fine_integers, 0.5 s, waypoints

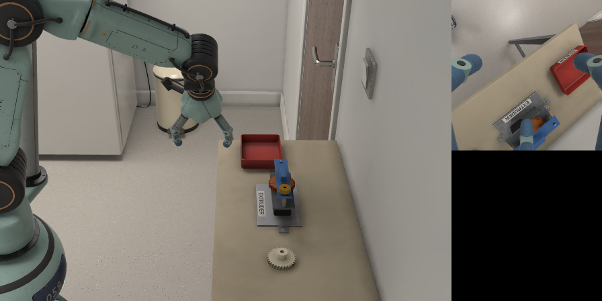R 329 276 188, -11 40 -91, 74 64 19, 112, tips 0 -62 147, 56 32 147, -56 32 147. Base. Camera 657 -823 890, -20 81 -55, 97 24 0
32940,27575,18799,-11246,-25987,-4798,11162,0,-6215,14658,5597,3233,14667,-5601,3228,14667,0,0,0

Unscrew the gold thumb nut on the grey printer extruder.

40982,26791,17629,-12764,-30391,-5527,9517,0,-5259,14655,4863,2745,14662,-4870,2840,14661,-59,51,-1
